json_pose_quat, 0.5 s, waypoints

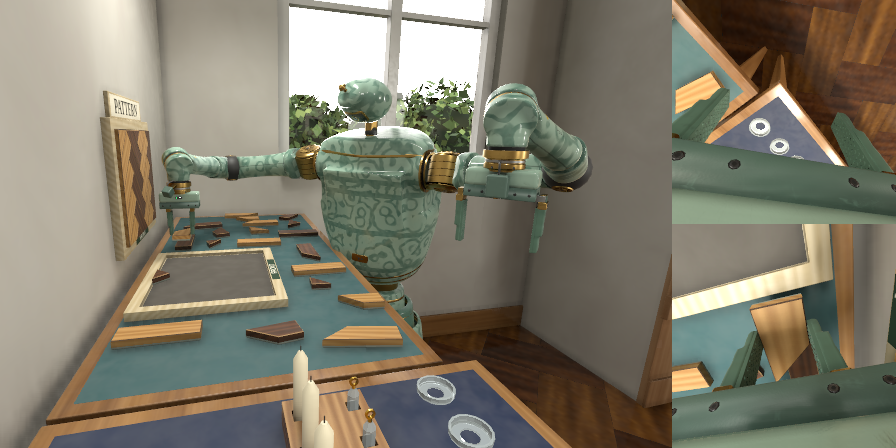R 492 -446 82, 0 1 -100, 76 -65 0, 48. L 482 456 214, -1 1 -100, 0 100 1, 110. Base. Camera 1155 577 378, -81 -55 -23, -57 82 3
{"right": {"position": [0.492, -0.446, 0.082], "rotation": [0.003, -0.909, -0.416, -0.003], "gripper": 0.048}, "left": {"position": [0.482, 0.456, 0.214], "rotation": [0.006, 0.002, -1.000, -0.003], "gripper": 0.110}, "base": [0.000, 0.000, 0.000]}

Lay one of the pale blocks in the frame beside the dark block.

{"right": {"position": [0.590, -0.344, 0.080], "rotation": [0.003, -0.749, -0.663, -0.006], "gripper": 0.038}, "left": {"rotation": [0.006, 0.001, -1.000, -0.002]}}
